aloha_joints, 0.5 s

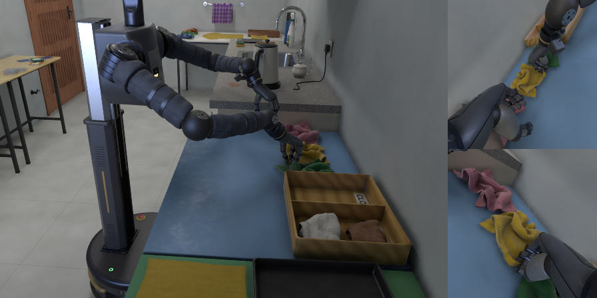R joints 60 21 -78 72 45 -44 29, 653 -34 17, 7 4 -100, 87 49 8, 2, tips 15 36 126, 21 53 126, 4 51 126, -12 47 122, -28 49 110. L joints 55 47 -62 112 49 -68 34, 540 145 128, 0 0 -100, -90 44 0, 36, tips 15 -21 124, 21 -72 125, 4 -72 125, -12 -73 121, -28 -75 109. Torso joints 685. Base. Camera 558 -1333 670, -11 89 -43, 99 14 2
[0.964, 0.813, -1.074, 1.948, 0.861, -1.189, 0.586, 0.38, 0.015, -0.021, 0.124, 0.021, -0.072, 0.125, 0.004, -0.072, 0.125, -0.012, -0.073, 0.121, -0.028, -0.075, 0.109, 1.055, 0.373, -1.362, 1.257, 0.784, -0.767, 0.507, 0.02, 0.015, 0.036, 0.126, 0.021, 0.053, 0.126, 0.004, 0.051, 0.126, -0.012, 0.047, 0.122, -0.028, 0.049, 0.110, 0.685, 0.000, 0.000, 0.000]

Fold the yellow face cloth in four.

[0.964, 0.814, -1.074, 1.951, 0.860, -1.190, 0.587, 0.38, 0.016, -0.021, 0.124, 0.021, -0.072, 0.125, 0.004, -0.071, 0.126, -0.012, -0.074, 0.121, -0.028, -0.075, 0.109, 1.071, 0.388, -1.352, 1.298, 0.790, -0.814, 0.523, 0.00, 0.018, 0.064, 0.115, 0.020, 0.039, 0.121, 0.005, 0.043, 0.123, -0.013, 0.047, 0.122, -0.028, 0.049, 0.110, 0.685, 0.000, 0.000, 0.000]
